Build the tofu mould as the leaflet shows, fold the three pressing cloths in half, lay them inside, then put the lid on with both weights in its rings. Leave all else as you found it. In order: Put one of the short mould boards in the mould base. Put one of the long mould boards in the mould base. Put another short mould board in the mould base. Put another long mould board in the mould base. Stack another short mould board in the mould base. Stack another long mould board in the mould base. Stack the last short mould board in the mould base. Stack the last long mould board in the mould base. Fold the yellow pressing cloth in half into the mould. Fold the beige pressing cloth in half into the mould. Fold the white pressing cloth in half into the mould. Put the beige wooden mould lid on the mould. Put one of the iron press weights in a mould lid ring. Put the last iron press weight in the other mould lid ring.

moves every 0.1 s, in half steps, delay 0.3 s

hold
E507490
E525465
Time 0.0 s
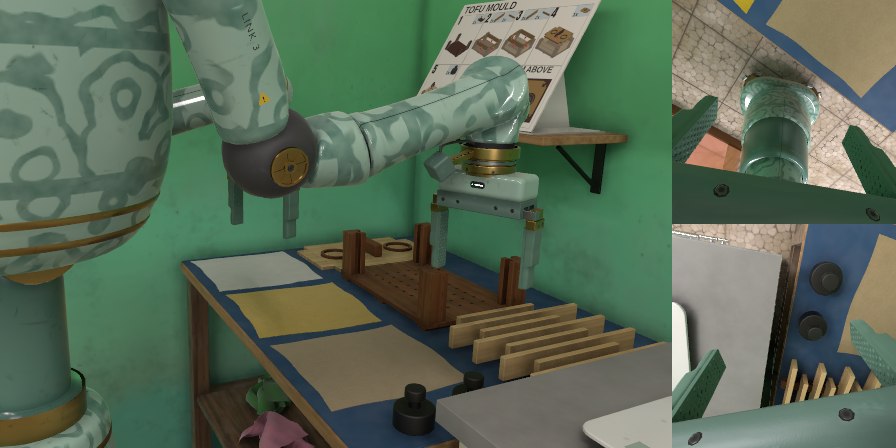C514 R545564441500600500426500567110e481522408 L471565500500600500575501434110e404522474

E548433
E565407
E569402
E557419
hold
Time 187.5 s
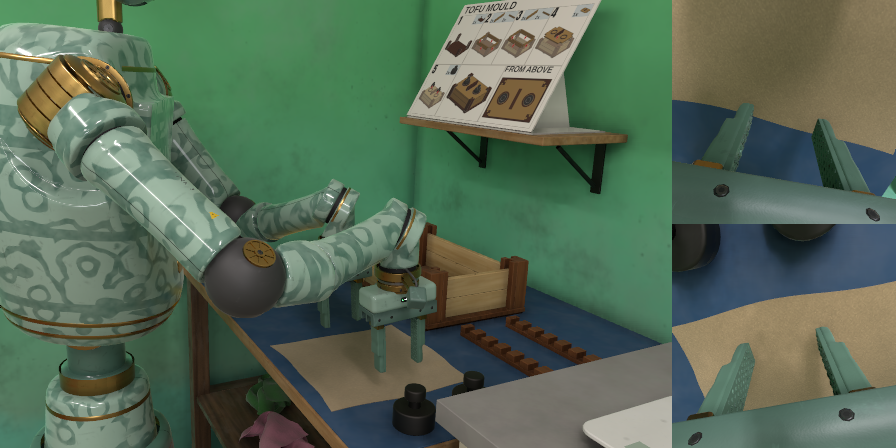C514 R527615481504600501409504458055e473562430 L505616528504600502410504456053e451578575

R498514502 L498516500
R498512500 L500514500
R498510500 L498510500
R500508500 L498506500
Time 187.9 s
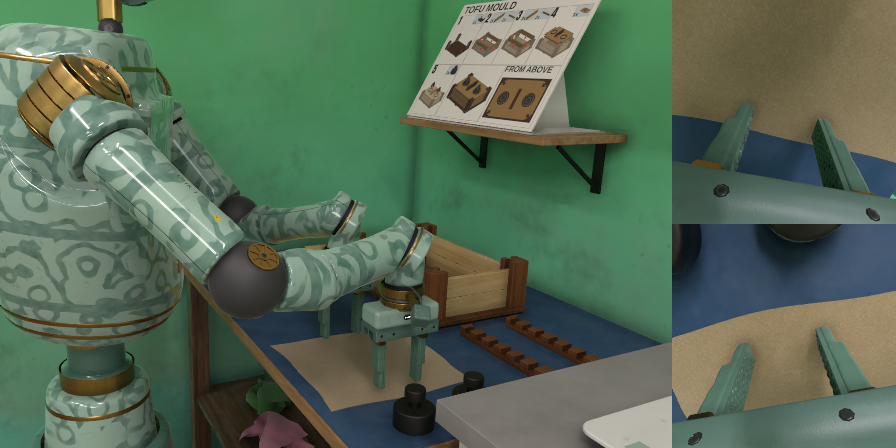C514 R526621481501600500409501458055e473563432 L505621528500600500410500456053e451578575

R500504500500500500497 L500504500
R500504500500500500508 L500502500
hold
hold
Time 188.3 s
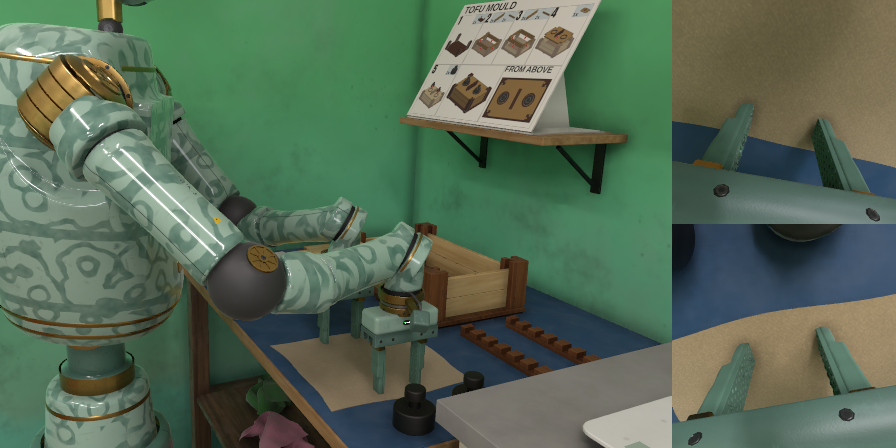C514 R526622481501600500409501458055e473563432 L505623528500600500410500456053e451578575

R500504500500500500490 L500502500500500500493
hold
hold
hold
R498504500500500500494 L500502500500500500493
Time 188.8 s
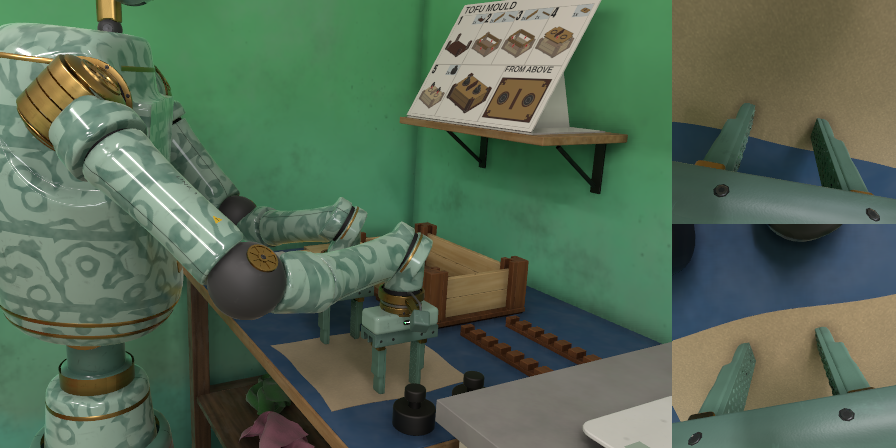C514 R526622481501600500409500458046e473563433 L505623528500600500410500456046e451578575

hold
hold
R500504500500500500492 L500502500500500500492
hold
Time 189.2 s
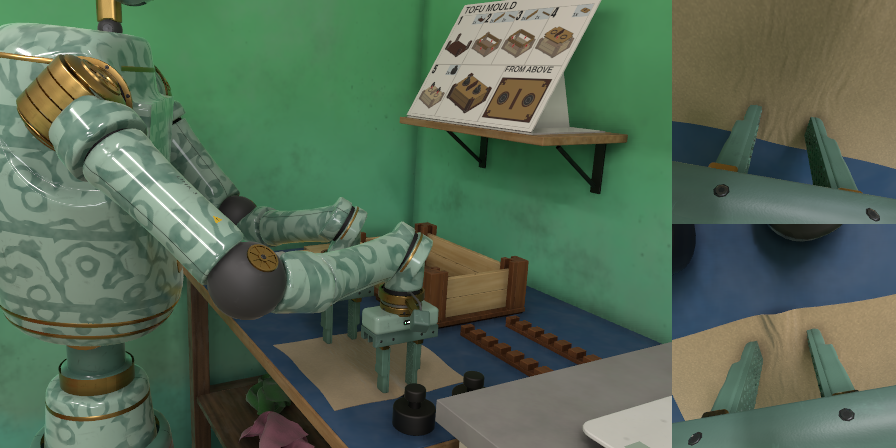C514 R526622481501600500409501458040e473563433 L505623528500600500410500456040e451578575

R500504500502500500493 L500502502500500500494
hold
R498504500500500500500
hold
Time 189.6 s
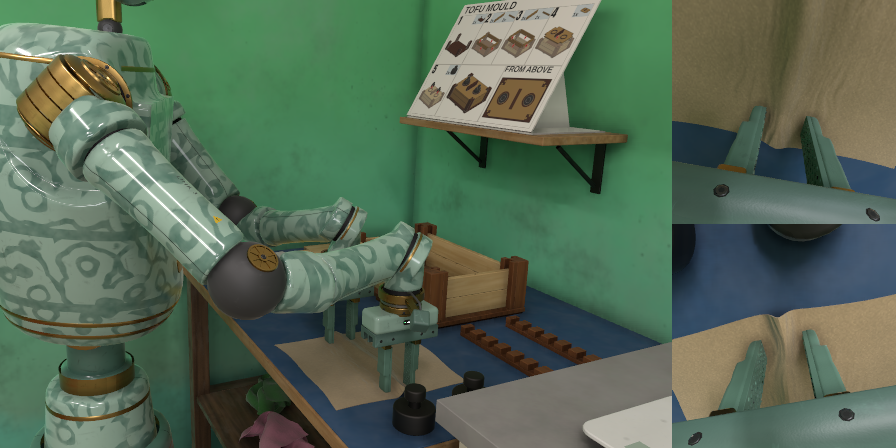C514 R526622481501600500409501458033e473563433 L505623528500600501410500456032e451578575

R500504500500500500492 L500502500500500500492
hold
hold
hold
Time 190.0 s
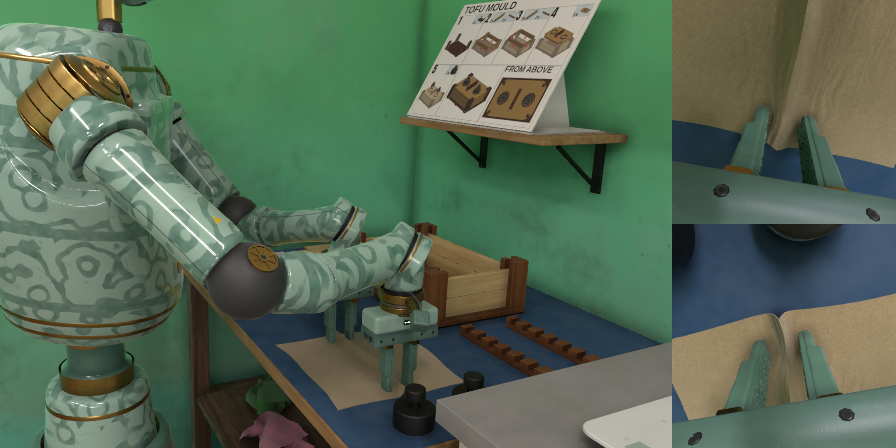C514 R526622481501600500409501458026e473564432 L505623528500600500410500456027e451578575

R500504500500500500493 L500502500500500500493
hold
hold
hold
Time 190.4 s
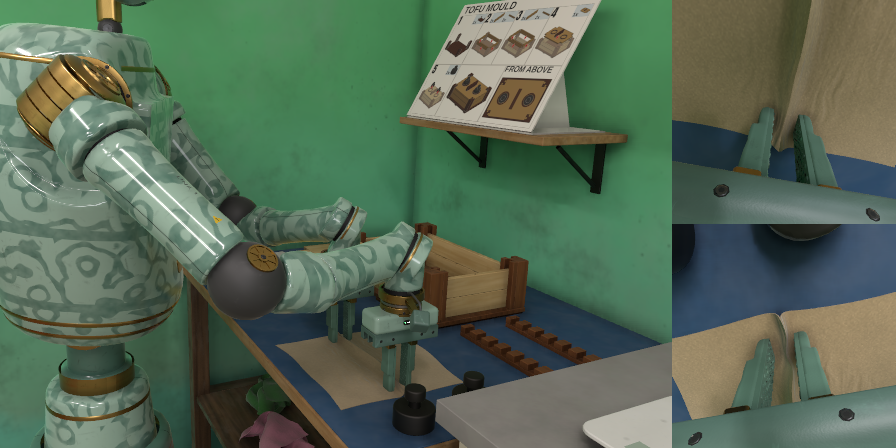C514 R527622481501600500409501458013e473563433 L505623528501600500410501456013e451578575

R498504500500500500495 L498502500500500500496
hold
hold
hold
R498504500500500500495 L498502502500500502495
